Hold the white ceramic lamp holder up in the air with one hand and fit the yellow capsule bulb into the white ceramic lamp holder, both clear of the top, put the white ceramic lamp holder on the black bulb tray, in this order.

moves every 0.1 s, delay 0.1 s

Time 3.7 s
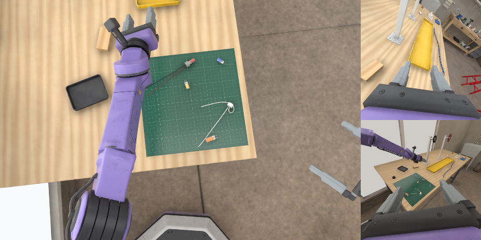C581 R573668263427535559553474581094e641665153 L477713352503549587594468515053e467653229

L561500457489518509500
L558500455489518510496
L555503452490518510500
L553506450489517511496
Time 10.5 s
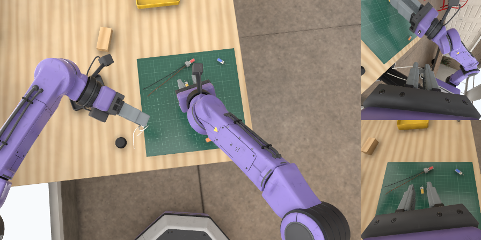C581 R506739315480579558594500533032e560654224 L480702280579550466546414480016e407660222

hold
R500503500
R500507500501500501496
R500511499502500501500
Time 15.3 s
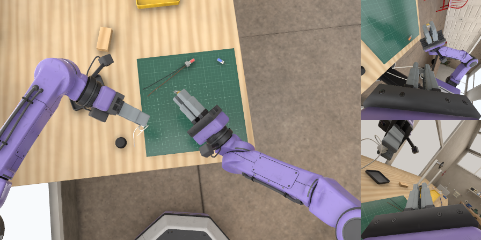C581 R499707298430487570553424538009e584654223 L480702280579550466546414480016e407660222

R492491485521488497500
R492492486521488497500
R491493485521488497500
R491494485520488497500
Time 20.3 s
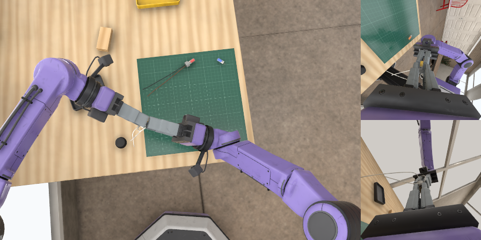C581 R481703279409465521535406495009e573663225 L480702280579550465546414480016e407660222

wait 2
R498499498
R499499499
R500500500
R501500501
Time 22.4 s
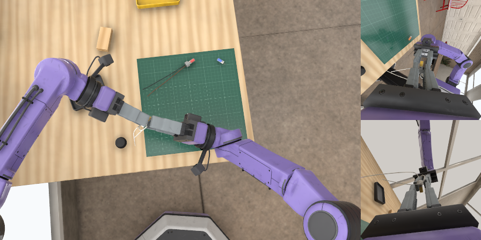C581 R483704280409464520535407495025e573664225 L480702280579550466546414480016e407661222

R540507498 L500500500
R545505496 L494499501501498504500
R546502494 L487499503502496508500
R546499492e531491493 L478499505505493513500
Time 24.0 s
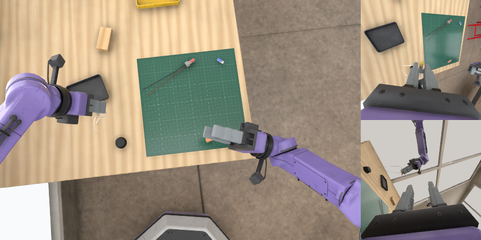C581 R518703275409464520535407495042e597658219 L449711291539591511592463485016e394648209

R500500500500500500503 L473524516516491516500
L475526518516492516500
R500500500500500500503 L476528519517493515500e498504499
L478532521517493515500e502506504
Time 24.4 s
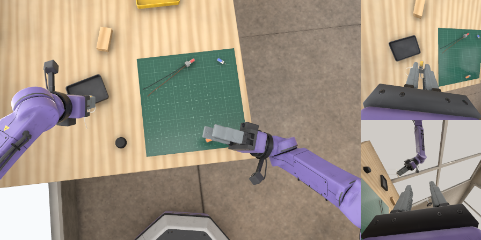C581 R518703275409464520535407495048e597658220 L440719296520593531598483490016e392647207

L481535523517494514500
L485538524513496510500
L490540524509498506500
L494537522
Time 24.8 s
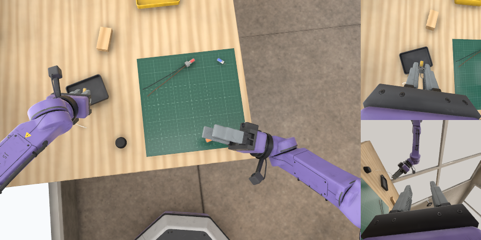C581 R518704275409464520535407495048e597658219 L434730303504588547600498494016e394649209

R500500500500500500503 L497531517
L499519511
hold
hold
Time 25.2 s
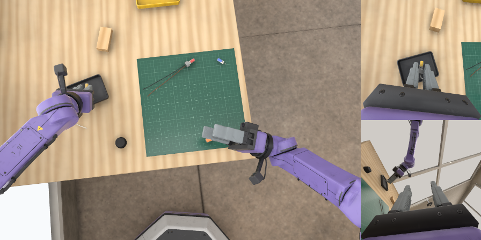C581 R518704275409465520535407495051e597657219 L433740309503587549600500494016e398654214

hold
hold
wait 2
L500503500
L500506500
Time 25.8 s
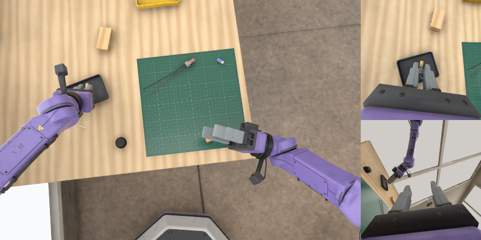C581 R518704275409464520535407495051e597658219 L433740309503587549600500494016e399654215

L500510499
L500511498
L500511497
L500509497
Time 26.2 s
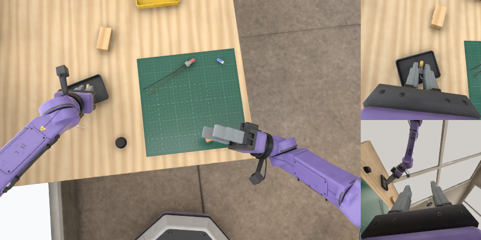C581 R518704275409464520535407495051e597658219 L433743309503587549600500494016e399655215

L500507497
L500505497e498504499
L500504497e498503499
L500503498e498504499
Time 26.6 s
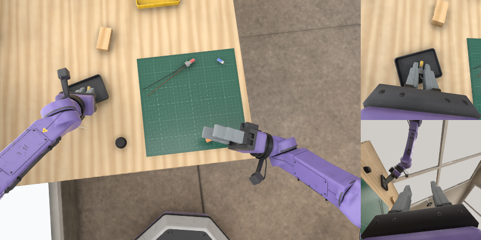C581 R518704275409464520535407495051e597657219 L433745308503587549600500494016e399656216

hold
L500502499
hold
hold
L500501501
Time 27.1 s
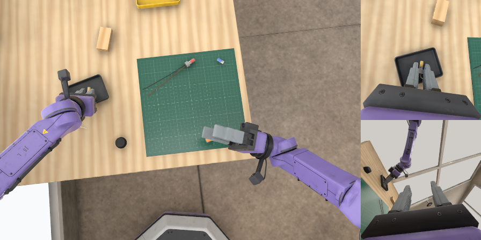C581 R518704274409464520535407495051e597657220 L433746308503587549600500494016e399657215

L500501502
L499501504
L499501506
L499501507
L499501508
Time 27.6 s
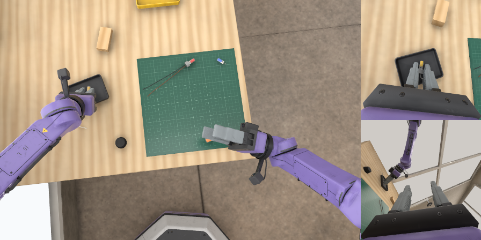C581 R518704274409464520535407495051e597657219 L433746308503587549600500494016e399657216

L499501507
L499501506
hold
hold
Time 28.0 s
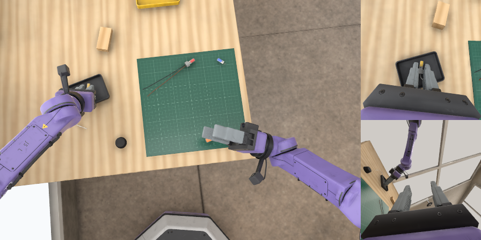C581 R518704275409464520535407495051e597657219 L433746311503587549600500494016e400658217

hold
L499501500500500500513
hold
L500500500
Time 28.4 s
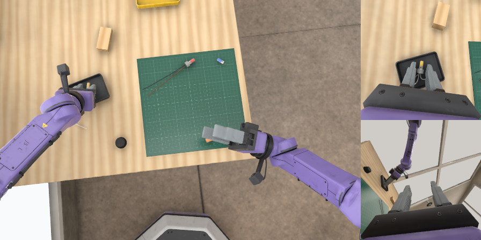C581 R518704275409464520535407495051e597657219 L432746311503587549600500494029e401658217

L500499500
L500497500
L500489499
L500478497
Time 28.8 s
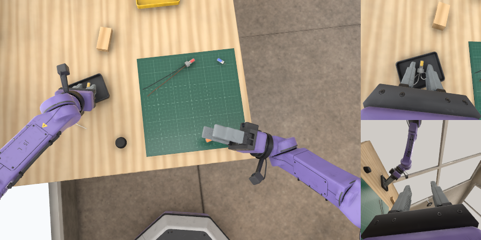C581 R518704275409464520535407495051e597657219 L432746311503587549600500494029e401658217

L501465492
L502456487
L502455481e482481480
L502459478e481485478
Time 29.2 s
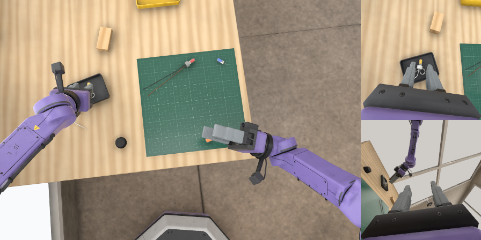C581 R518704275409464520535407495051e597658220 L432735308503587549600500494029e398653214

L502468479
R500500500 L502477483
L502487489
L501494494
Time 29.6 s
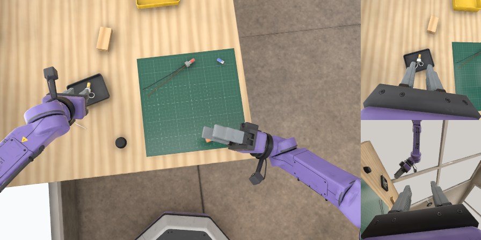C581 R518704274409464520535407495051e597658220 L433725302503587549600500494029e392648207

hold
hold
hold
hold
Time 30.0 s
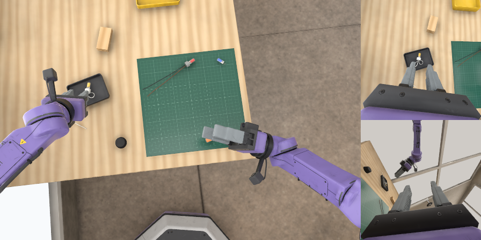C581 R518704275409464520535407495051e597657219 L433724301503587549600500494029e391648206

hold
hold
hold
hold
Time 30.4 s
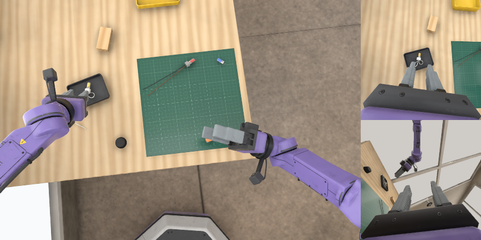C581 R518704275409464520535407495051e597657219 L433724301503587549600500494029e391648206

hold
hold
hold
hold
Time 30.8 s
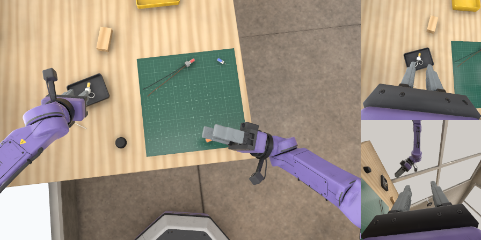C581 R518704275409464520535407495051e597657219 L433724301503587549600500494029e391648206

done
